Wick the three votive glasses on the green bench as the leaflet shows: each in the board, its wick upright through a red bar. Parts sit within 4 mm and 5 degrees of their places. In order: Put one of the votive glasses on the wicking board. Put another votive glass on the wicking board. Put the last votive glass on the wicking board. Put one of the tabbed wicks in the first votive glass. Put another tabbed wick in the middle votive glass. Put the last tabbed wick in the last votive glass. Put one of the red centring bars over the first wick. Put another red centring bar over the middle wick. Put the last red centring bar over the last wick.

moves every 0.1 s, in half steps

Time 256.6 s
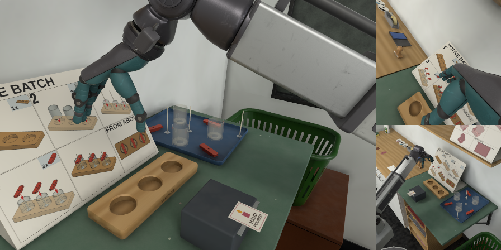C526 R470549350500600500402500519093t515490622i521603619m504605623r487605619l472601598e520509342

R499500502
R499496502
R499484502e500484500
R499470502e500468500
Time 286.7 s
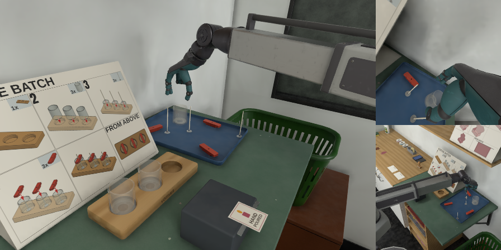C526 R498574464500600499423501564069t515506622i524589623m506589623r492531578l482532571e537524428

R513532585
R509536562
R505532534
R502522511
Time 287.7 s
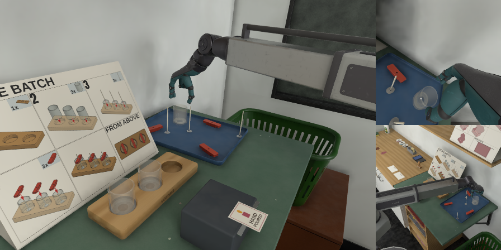C526 R500582476500600500423500564069t515506622i524589623m506589623r492531578l482532571e538532441

hold
hold
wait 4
R500512497502498501500t500503500i499498500m500499500
R500526497t500508500i499495501m500496500r500500498l501500498
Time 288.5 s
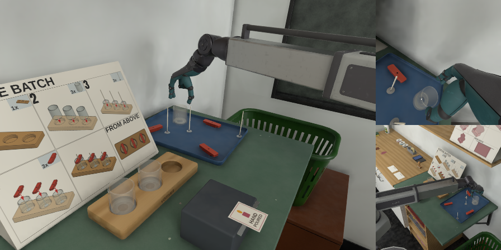C526 R499583475500600500423500564068t515506622i524589623m506589623r492531578l482532571e538532440

R501538498t500502500i500498500m500499500r500500499l501500500
R500544500t500499500i500501500
R500540500
R498532499
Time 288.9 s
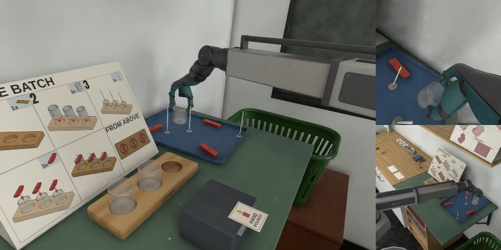C526 R500591475500600500423499563064t515508622i524587623m506588623r492531578l482532570e538540440

R498516499
R498506499
hold
hold
Rt500502500i500501500m500498500
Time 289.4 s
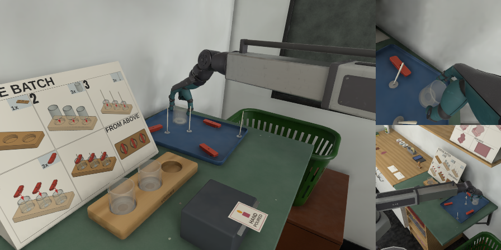C526 R500594475499600500423499563065t515508622i524588623m506588623r492531578l482532570e538542440

Rt500505500i500498500m500495500
hold
Ri500497500m500495500
Ri500496500m500495500
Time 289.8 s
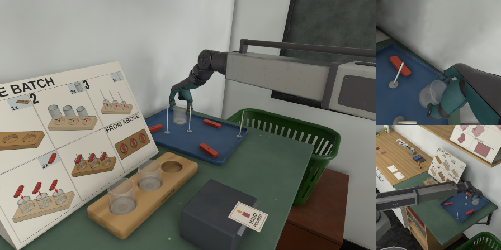C526 R500594475500600500423499563056t515512622i523585623m506582623r492531578l482532570e538542440

Rt500501500i500496500m500495500
Rt500502500i500496500m500501500
Rt500498500i500497500
Ri500497500
Ri500497500
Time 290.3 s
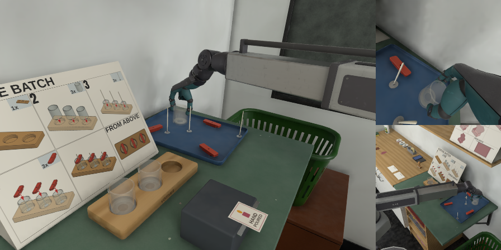C526 R500594475500600500423499563055t515511622i523580623m506582623r492531578l482532570e538542440

Ri500497500
Ri500501500
Rt500507499i500499500m500497499
Rt501513498i500496500m500494499r500499496l501500497
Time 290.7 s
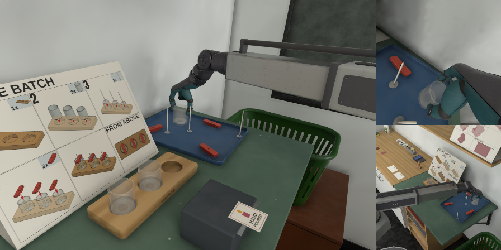C526 R500594475500600500423499563052t515513622i524579623m506581623r492531578l482532570e538542440

Rt501517497i499493499m500492498l502499496
Ri499492499m500493499r500499496
Ri499491499m500492499r500499496l502499496
Rr500499496l501499496
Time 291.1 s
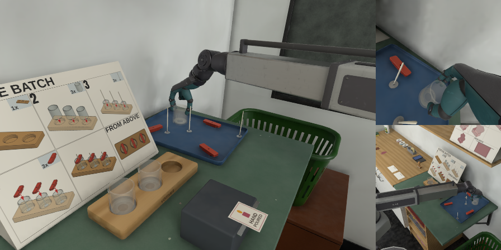C526 R500594475500600500423499563050t515515622i524579623m506580622r492530573l484531564e538542440

Rr500499496l501499496
R500496500r500499496l501500496
R500486500r500499496
R498470499r500499496l500500498
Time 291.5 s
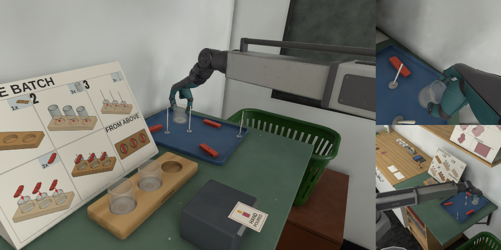C526 R500592475500600500423499563050t515515622i524579623m506580623r492529569l484530560e538541440

R498440499r500499496l500500498
R498414499
R499400492
R497398478r500500497l500501499
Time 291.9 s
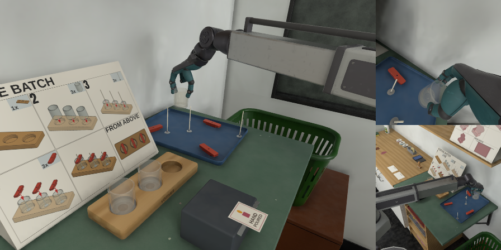C526 R500573474500600501423499563050t515515622i524579623m506580623r492528566l483530558e538527439

R495416451
R493440422
R494466402
R494488392r499501498
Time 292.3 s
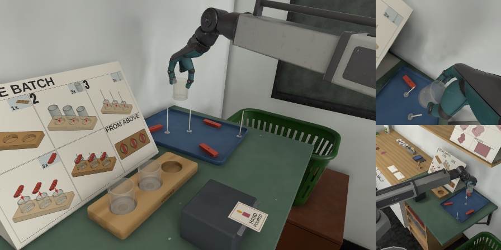C526 R499563460499600501423499563050t515515622i524579623m506580623r492528565l483531556e539516425

R492498391
R490500390
R492500391
R493500390
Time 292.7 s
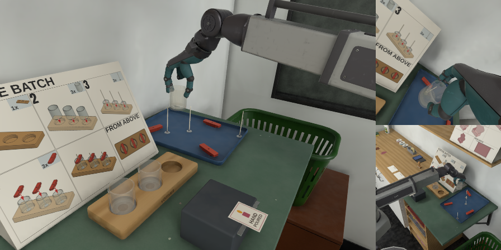C526 R498563433499600501423499564050t515515622i524579623m506580623r492529564l483531556e539516403

R493500390
R492500391
R492502391
R492506394
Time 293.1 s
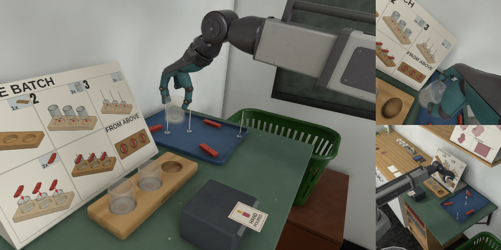C526 R496563409499600501423499563050t515515622i524579623m506580623r492529564l483531556e540516382

R492528404
R494552418
R497574448
R498582476
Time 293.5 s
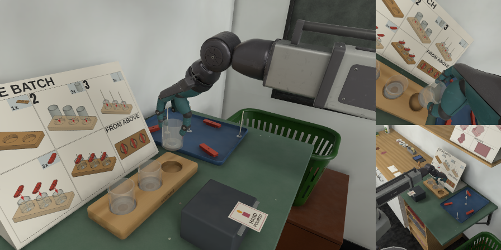C526 R496575394500600501423499563050t515515622i524579623m506580623r492529564l483531556e541525367

R498566493
R498542499
R499518502
hold
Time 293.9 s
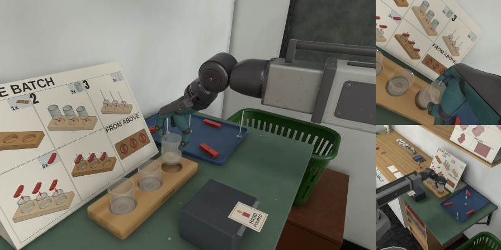C526 R495583394500600500423499563050t515515622i524579623m506580623r492529564l483531556e541533366

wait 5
R499500502
hold
hold
hold
hold
Rt500514498
hold
hold
